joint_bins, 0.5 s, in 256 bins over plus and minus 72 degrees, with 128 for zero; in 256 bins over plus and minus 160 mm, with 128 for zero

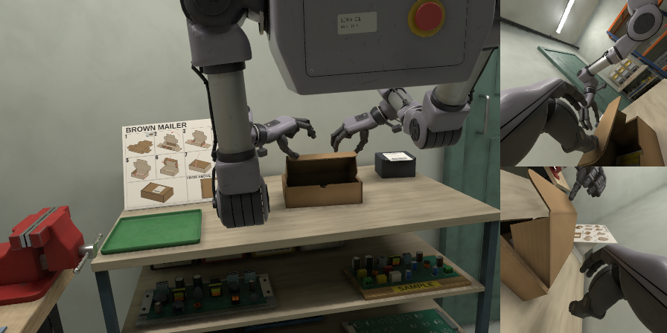R joints 34 3 76 55 -85 -93, 633 -130 988, 41 27 -87, -7 96 26, 57, tips 15 11 124, 24 83 125, 5 83 125, -11 40 66, -27 38 59. L joints -1 -2 120 70 -70 -68, 467 38 1050, 44 -62 -65, -17 66 -74, 58, tips 15 -10 124, 24 -83 125, 5 -84 125, -11 -40 66, -27 -38 59. Torso joints 556. Base. Camera -587 179 1268, 97 2 -25, 0 -100 -8

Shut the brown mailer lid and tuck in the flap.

146 114 76 116 148 115 152 128 128 128 128 128 128 128 128 128 128 128 128 128 128 128 128 128 128 128 128 128 158 128 128 128 128 128 128 128 128 128 128 128 128 128 128 128 128 128 128 128
